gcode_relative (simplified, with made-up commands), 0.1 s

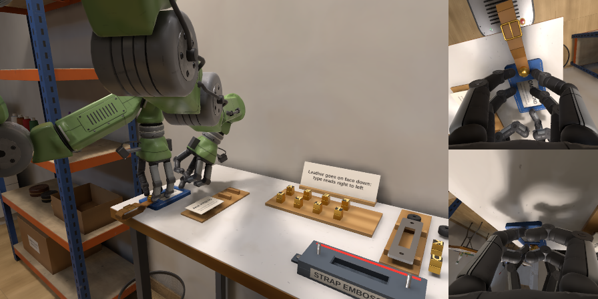R 431 93 22, -50 29 -81, -28 -95 -16, 0, tips 0 0 147, 18 11 109, -18 11 108, -18 -11 109. L 338 92 32, 0 0 -100, 23 97 0, 25, tips 19 21 147, 18 -21 147, -18 -20 146, -18 20 146. Base. Camera -103 -476 336, 76 59 -27, 61 -79 -1

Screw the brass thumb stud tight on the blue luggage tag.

T2 G91 G1 X-0.7 Y3.4 Z-0.7 A-0.1 B0.0 C11.9 S25.6
